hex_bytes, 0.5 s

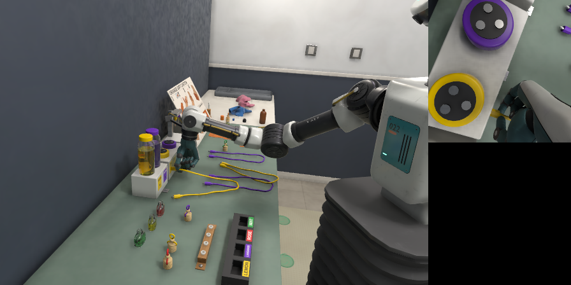R -114 540 1037, -34 72 -61, 28 70 66, 0, tips 15 39 106, 19 55 108, 7 45 63, -10 43 56, -22 42 51. Base. Camera 573, 2 37 93, 100 -5 0

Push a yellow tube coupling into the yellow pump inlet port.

7B083C7F9800800800FEC8008008007FC80680D8008008008008008008008008008047FD803
